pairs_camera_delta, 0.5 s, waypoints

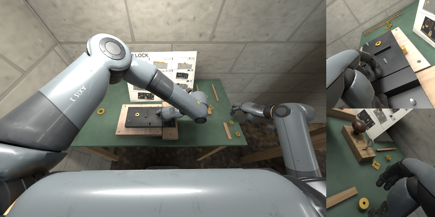R 414 50 600, -1 52 85, -52 -73 44, 46, tips 17 17 123, 26 77 124, 6 82 124, -13 40 67. L 15 47 620, -15 44 89, 98 -7 20, 19, tips 17 -23 107, 26 -73 110, 6 -44 67, -13 -42 59. Base. Camera 1453, 0 -55 -84

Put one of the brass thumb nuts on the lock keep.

R: position x=+0 y=+0 z=+1 rotation rx=+0.0 ry=+0.1 rz=+0.0 grip=-14 thumb thumb_x=+0 thumb_y=+6 thumb_z=+0 index index_x=+0 index_y=-6 index_z=+0 middle middle_x=+0 middle_y=-10 middle_z=+0 ring ring_x=+0 ring_y=+0 ring_z=-1 | L: position x=-2 y=-7 z=-12 rotation rx=-0.5 ry=+0.1 rz=-0.1 grip=+2 thumb thumb_x=+0 thumb_y=+2 thumb_z=+0 index index_x=+0 index_y=+1 index_z=+0 middle middle_x=+0 middle_y=+1 middle_z=+8 ring ring_x=+0 ring_y=+1 ring_z=+7 | base forward=+0 left=+0 turn_left=+0.1
